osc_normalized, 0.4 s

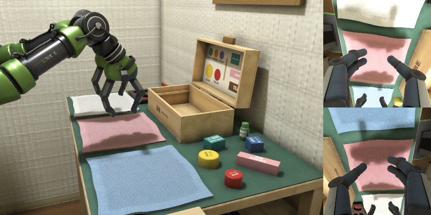R 463 -81 105, 1 0 -100, -100 0 -1, 45, tips 0 -32 145, 12 30 147, -12 30 147. L 462 90 105, 0 0 -100, 100 0 0, 45, tips 0 32 145, 12 -30 147, -12 -30 147. Base. Camera 299 -868 397, 32 89 -34, 94 -34 0

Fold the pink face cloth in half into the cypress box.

[-0.007, -0.004, -0.190, -0.001, 0.002, 0.014, 0.28, 0.000, 0.000, 0.000, 0.000, 0.000, 0.000, 0.000, 0.000, 0.000, -0.005, -0.014, -0.190, 0.000, 0.000, 0.000, 0.28, 0.000, 0.000, 0.000, 0.000, 0.000, 0.000, 0.000, 0.000, 0.000, 0.000, 0.000, 0.000]
